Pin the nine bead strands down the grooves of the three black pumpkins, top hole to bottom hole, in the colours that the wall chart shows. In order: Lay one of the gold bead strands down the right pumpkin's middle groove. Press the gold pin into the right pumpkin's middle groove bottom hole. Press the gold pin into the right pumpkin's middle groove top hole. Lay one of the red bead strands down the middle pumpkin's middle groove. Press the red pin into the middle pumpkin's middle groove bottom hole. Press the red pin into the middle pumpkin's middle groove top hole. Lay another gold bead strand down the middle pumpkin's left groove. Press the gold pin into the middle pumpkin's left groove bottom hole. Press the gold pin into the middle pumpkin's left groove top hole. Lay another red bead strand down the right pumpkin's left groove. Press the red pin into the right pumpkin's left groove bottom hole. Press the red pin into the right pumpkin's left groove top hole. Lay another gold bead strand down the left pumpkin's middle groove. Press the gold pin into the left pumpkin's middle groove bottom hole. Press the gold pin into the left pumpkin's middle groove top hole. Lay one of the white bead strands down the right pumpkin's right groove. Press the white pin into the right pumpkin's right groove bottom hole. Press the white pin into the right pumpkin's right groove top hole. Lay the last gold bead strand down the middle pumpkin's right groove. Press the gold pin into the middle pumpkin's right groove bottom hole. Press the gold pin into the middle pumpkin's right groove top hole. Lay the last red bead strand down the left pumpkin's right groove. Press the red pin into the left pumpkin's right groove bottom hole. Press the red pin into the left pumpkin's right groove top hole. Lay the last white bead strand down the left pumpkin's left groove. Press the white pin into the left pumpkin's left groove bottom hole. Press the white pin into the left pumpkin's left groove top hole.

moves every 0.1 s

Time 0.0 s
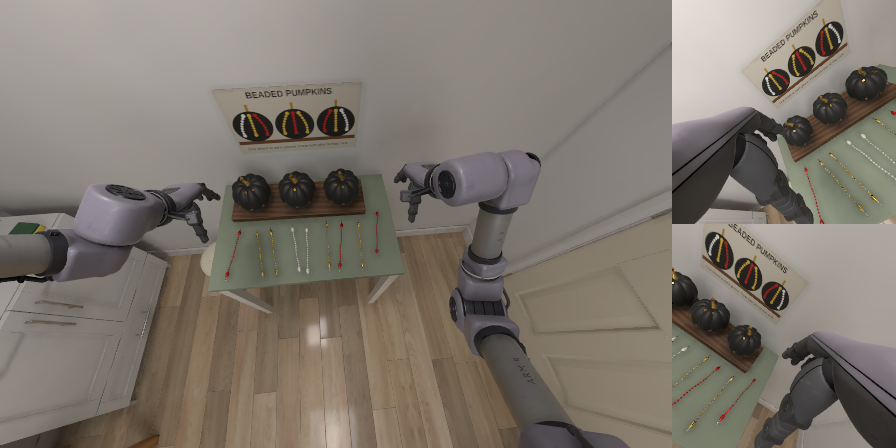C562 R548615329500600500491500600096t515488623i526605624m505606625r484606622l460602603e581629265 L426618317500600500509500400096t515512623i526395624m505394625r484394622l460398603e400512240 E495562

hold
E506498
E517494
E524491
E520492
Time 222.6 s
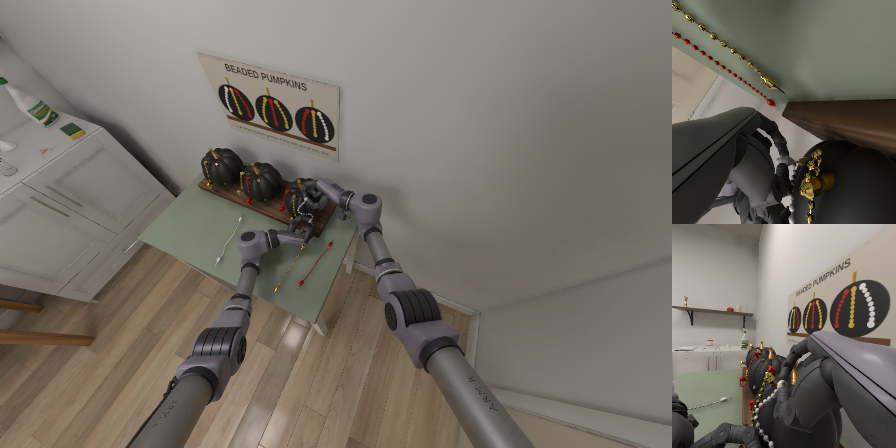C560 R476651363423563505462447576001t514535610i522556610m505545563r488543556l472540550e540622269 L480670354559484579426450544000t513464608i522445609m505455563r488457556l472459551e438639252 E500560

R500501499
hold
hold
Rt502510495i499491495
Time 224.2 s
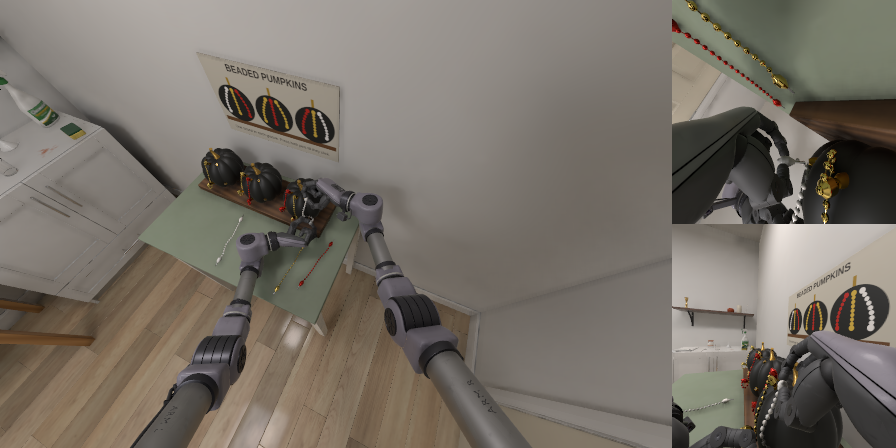C560 R476649362423563505462448576000t514535609i522556611m505545563r488543556l472540550e541625266 L480669351559484579426449544000t513465609i522445610m505455563r488457556l472459551e438641248 E500560

R501495497 L502497493
R501495497 L502496494
L501498496
hold
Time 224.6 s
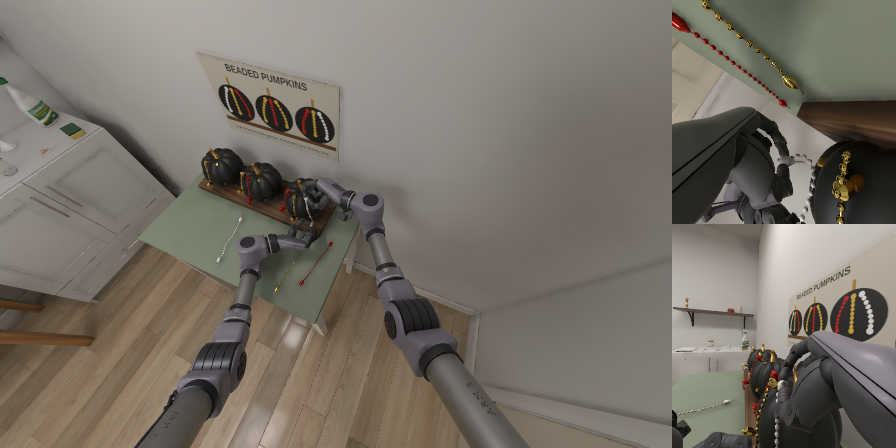C560 R477647361423563505462448576000t514535609i522556611m505545563r488543556l472540550e541626265 L481668349559484579426449544000t513465609i522445610m505455563r488457556l472459551e438643245 E500560

R500499500
hold
hold
R500498498500498499500 L499498497499501502500
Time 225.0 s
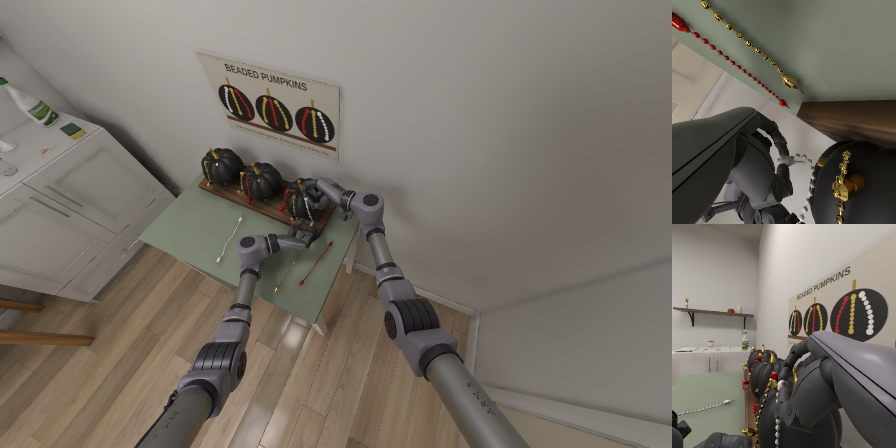C560 R477647361423563504461448576000t514535609i522556611m505545563r488543556l472540550e541626265 L481668349559484579426449545000t513465609i522445610m505455563r488457556l472459551e438643245 E500560

R499496496501496498500 L498497494499503505500
R498493494502493496500 L496496491498505509500
R497492492502490495500 L494494488497507512500
R497493492502489494500i499491495 L493493489496508514500t503491496i499508495
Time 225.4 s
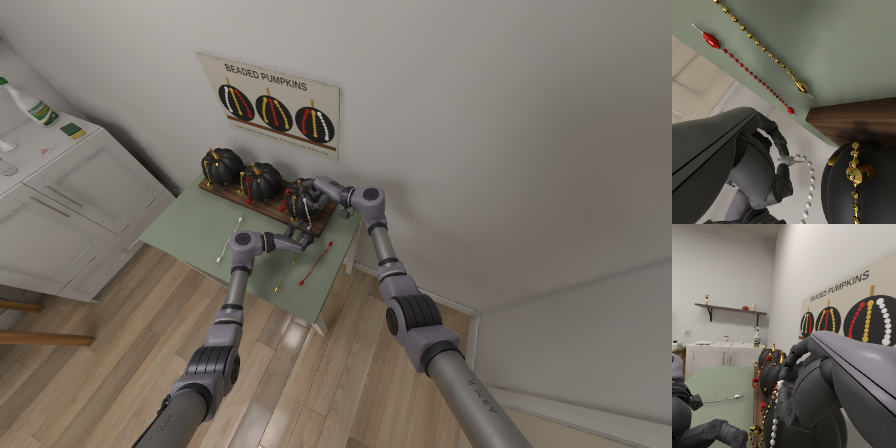C560 R476644357427568497449448569000t514535609i522556611m505545563r488543556l472540550e541625267 L479666344567496574439441552000t513465609i522445610m505455563r488457556l472459551e435644243 E500560

R497496492501489494500i499492495 L493492492496508515500t503490495i499510494
R497497492501489493500 L493490493496507515500t504488495i499511494
R497498493502489493500 L492489494496507515500t504487494i499512493
R496500493502489493500 L492489494496507515500t504486493i499513492
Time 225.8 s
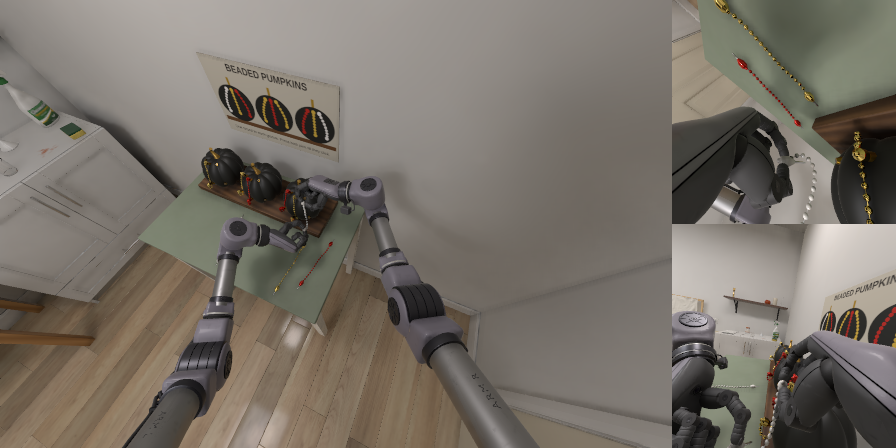C560 R475644354436576488434453558000t514535610i522556611m505545563r488543556l472540550e542620271 L476662341573517567459432561000t513465609i522445610m505455563r488457556l472459551e431642245 E500560

R496499493502489493500 L492489494495506515500t505484492i499514491
R497499493502490493500 L493490493495506515500
R497500494501490494500 L494489494496506514500t505486493i499513492
R497500496501492495500 L496492496497504511500t505485492i499514491
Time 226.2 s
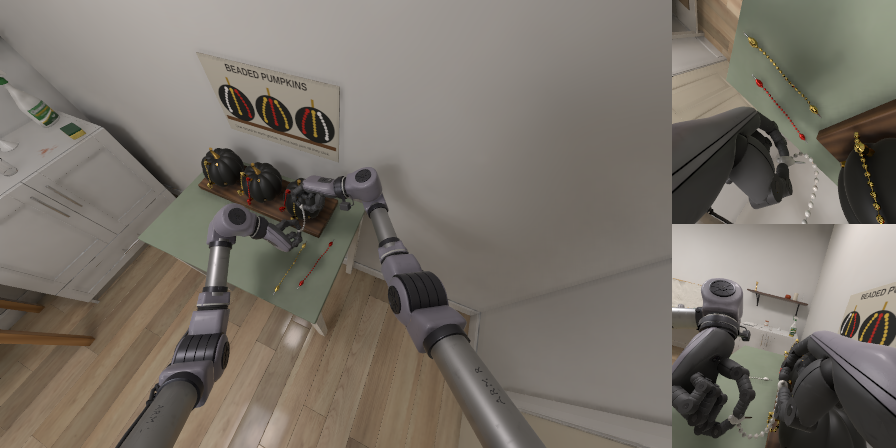C560 R474644351444581482423458547000t514535610i522556611m505545563r488543556l472540550e541614275 L474659338573534560477430568000t513465609i522446610m505455563r488457556l472459551e429639249 E500560

R498500497500495496500 L497494497498503507500
R499500498500498498500 L499498498499502503500t504486493i499512492
R500500499500499500500 Lt504491496i500508495
R500500500 L500500500499500500500t504492497i500507496
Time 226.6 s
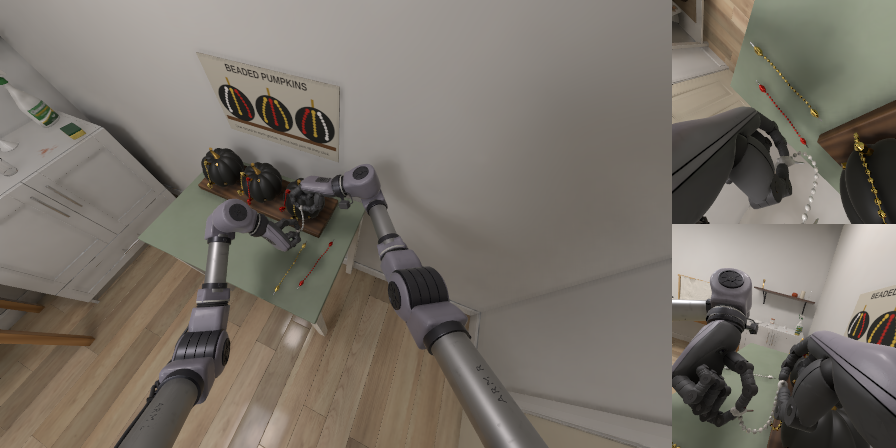C560 R473644350448583479419460543000t514535610i522556611m505545563r488543556l472540550e541611277 L473658337572540557484429569000t512465608i522445610m505455563r488457556l472459551e430638251 E500560

hold
L500499500
hold
R500500500502501499500
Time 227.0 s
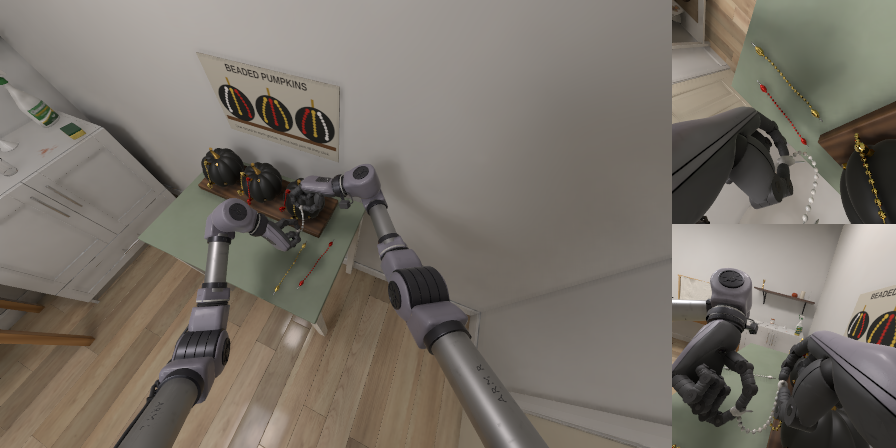C560 R473644350448583480419460543000t514535610i522556611m505545563r488543556l472540550e541611277 L473658337571540557484430570000t513465609i522445610m505455563r488457556l472459551e430638251 E500560

R500500500505502499500 L501500500501500500500
R499500500508503498500
R499500499512505497500 L500501499501500501500
R500499498513506497500
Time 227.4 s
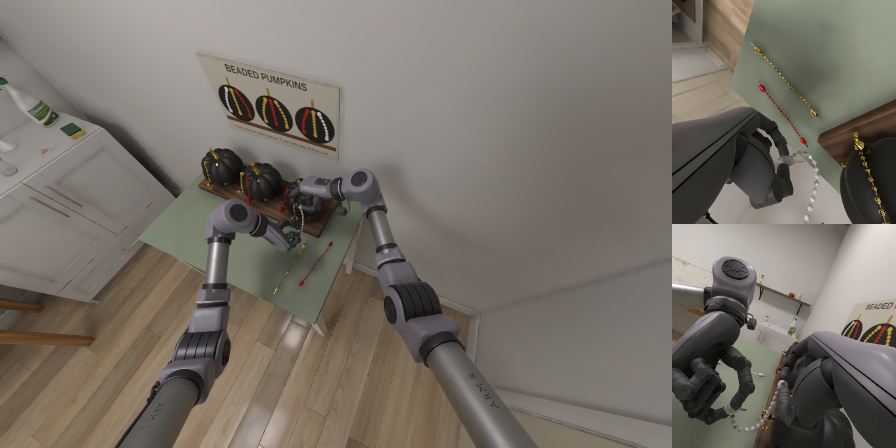C560 R473644350450587495420457542000t514535610i522556611m505545563r488543556l472540550e540618271 L473658337571540558485429569000t513465609i522445610m505455563r488457556l472459551e430639250 E500560

R501499497511505497500 L500500499501500500500
R501499499507503498500 L501500500
hold
hold
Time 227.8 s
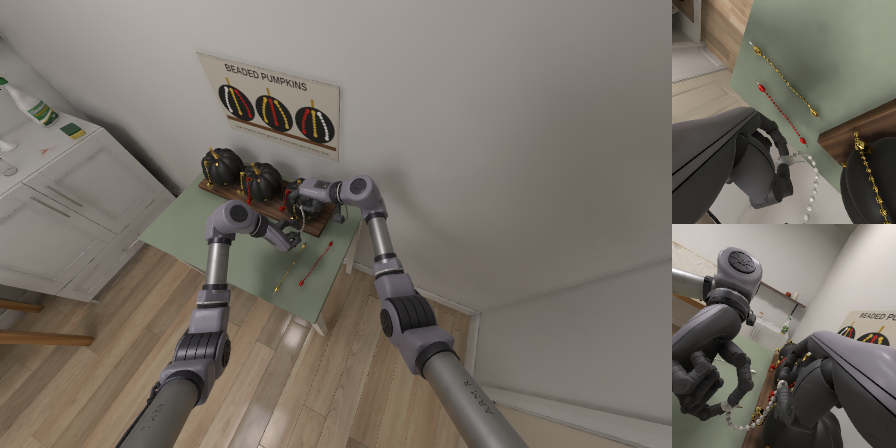C560 R474644350453588504421455542000t514535610i522556611m505545563r488543556l472540550e538624266 L473658337571540558484428568000t513465609i522445610m505455563r488457556l472459551e430639250 E500560

hold
hold
hold
B500503499
B499508496
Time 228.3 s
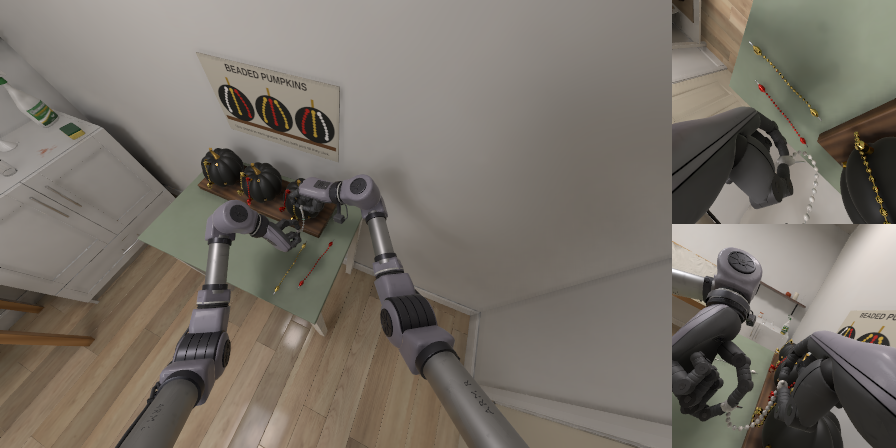C560 R474644350453588504421455542000t514535610i522556611m505545563r488543556l472540550e538624266 L473658337571539558484429568000t513465609i522445610m505455563r488457556l472459551e430639250 E500560

B498515493
B497523490
B496530486
B495537483
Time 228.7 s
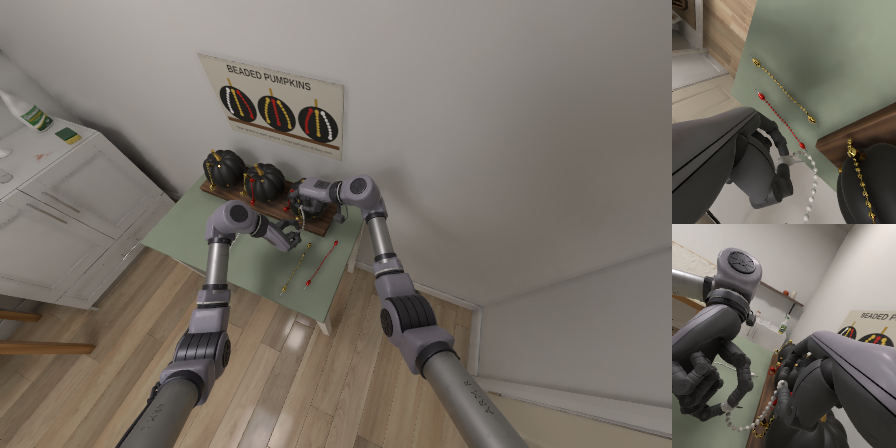C560 R472640350452588504421455542000t514535610i522556611m505545563r488543556l472540550e538621266 L471655336571540558485428568000t513465609i522445610m505455563r488457556l472459551e429636249 E500560

B495543481
B495547479
R499500500 B494551477
B493557474
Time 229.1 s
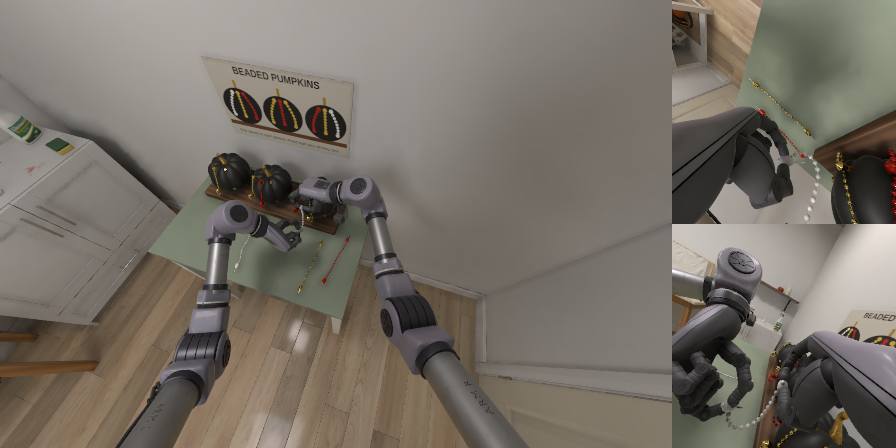C560 R470644351453588505422455543000t514535610i522556611m505545563r488543556l472540550e535625266 L469658338573540556486428568000t513465609i522445610m505455563r488457556l472459551e426639251 E500560

B493560473
B493565470
B493567470
B493569469
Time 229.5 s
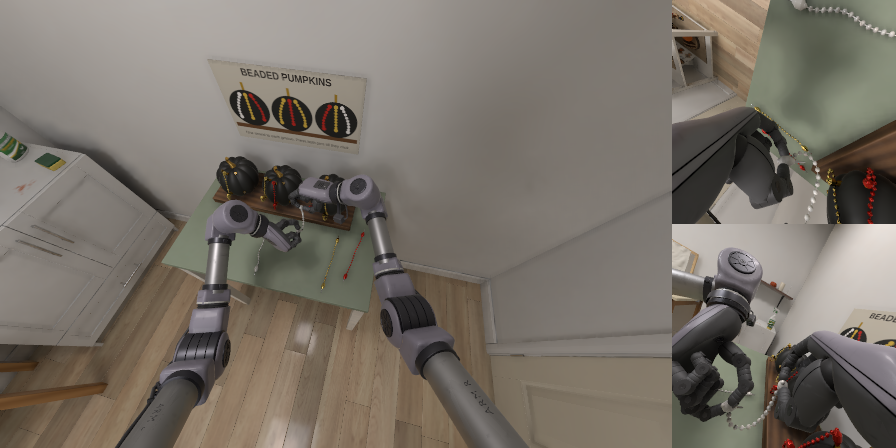C560 R472647350452588505422455543000t514535610i522556611m505545563r488543556l472540550e538628266 L471661337572540557486429568000t513465609i522445610m505455563r488457556l472459551e430642251 E500560

B492569468
B492571467
B492571468
B493571469
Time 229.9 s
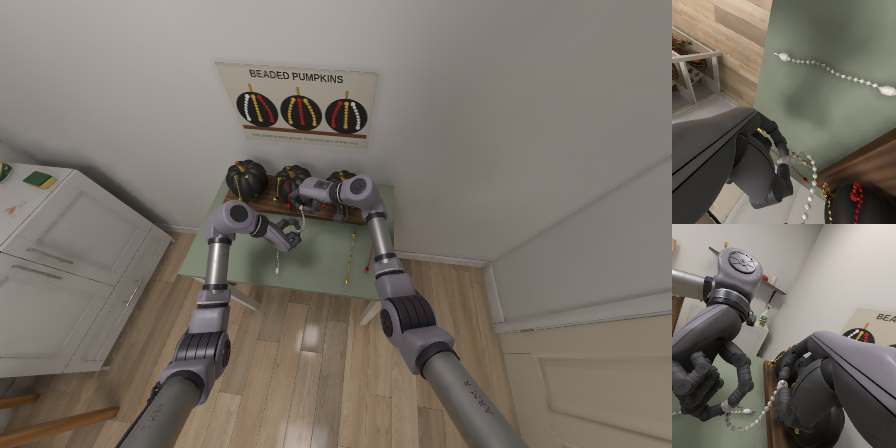C560 R468644351452588504421455542000t514535610i522556611m505545563r488543556l472540550e535625267 L468659337572540557485429568000t513465609i522445610m505455563r488457556l472459551e427639251 E500560

B493568469
B493567469
B493564471
B493559473
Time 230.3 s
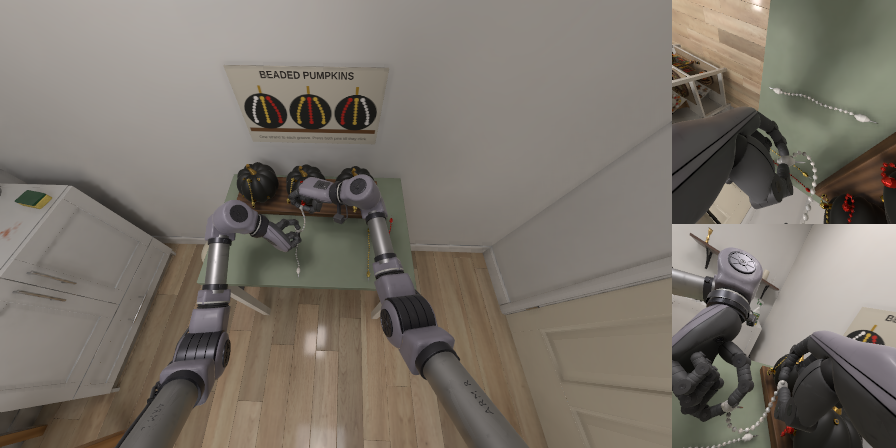C560 R468647347452588504421455542000t514535610i522556611m505545563r488543556l472540550e535628263 L468661334572540557485429568000t513465609i522445610m505455563r488457556l472459551e427642247 E500560

B493555475
B494551477
B495545480
B495540482
